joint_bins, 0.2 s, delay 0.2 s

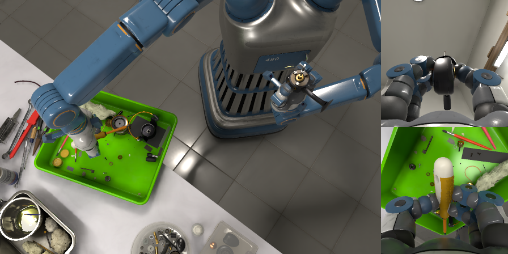R joints 29 49 -43 46 23 76 111, 431 -635 128, 2 2 -100, -98 -18 -3, 12, tips 0 -18 107, 15 17 109, -15 16 109. L joints 11 94 51 93 84 97 155, 429 -135 312, 6 -20 98, 49 -85 -20, 22, tips 0 23 115, 15 -22 117, -15 -22 117. Torso joints 85. Camera 687 -402 901, -31 4 -95, 14 99 0

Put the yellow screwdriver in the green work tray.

139 146 132 106 131 129 132 0 128 128 128 128 128 128 128 128 128 128 128 128 128 128 128 128 16 128 128 128 128 128 128 128 128 128 128
